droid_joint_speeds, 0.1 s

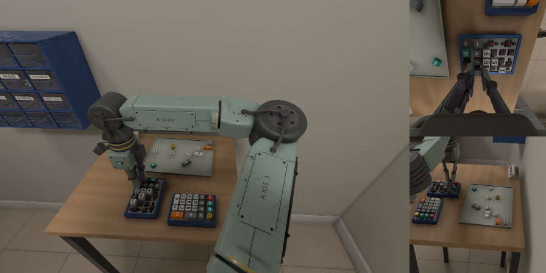R joints 37 106 -81 118 -71 91 0, 607 169 63, 0 0 -100, -99 15 -1, 15. Torso joints 569. Base. Camera 241 -8 510, 78 -7 -62, -10 -100 0

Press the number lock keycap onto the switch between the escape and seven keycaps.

[0.00, -0.02, -0.04, 0.02, -0.04, -0.03, 0.01, 0.91, 0.000, 0.000, 0.000, 0.00]
